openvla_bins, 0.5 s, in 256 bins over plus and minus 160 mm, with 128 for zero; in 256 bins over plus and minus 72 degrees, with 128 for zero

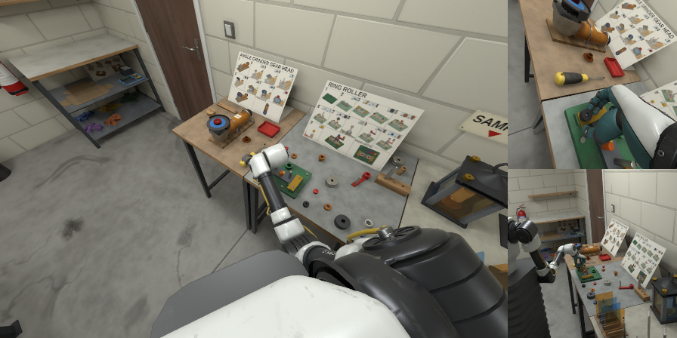R 53 -5 826, 0 62 79, -7 -79 61, 29, tips 15 23 124, 23 68 125, 6 66 124, -10 40 66, -21 39 59. Base. Head -22 52. Camera 701, 0 -61 -79

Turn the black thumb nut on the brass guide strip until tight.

130 141 118 128 128 128 84 128 128 128 128 130 128 128 129 129 128 128 128 128 128 128 128 128 128 128 128
